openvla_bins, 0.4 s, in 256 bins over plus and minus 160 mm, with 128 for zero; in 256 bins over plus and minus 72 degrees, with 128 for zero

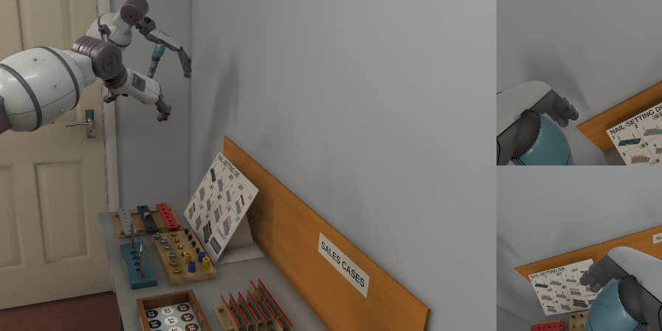R -302 -162 1297, -36 31 88, 93 21 30, 119, tips 21 -14 152, 30 130 154, 6 130 155. L -293 -340 1798, -4 94 34, -89 11 -44, 119, tips 22 14 152, 30 -130 154, 6 -130 154. Base. Camera 888, 5 -94 -34

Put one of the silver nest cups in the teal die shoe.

130 100 155 165 130 174 255 128 128 128 128 128 128 128 128 128 128 128 128 128 128 128 255 128 128 128 128 128 128 128 128 128 128 128 128
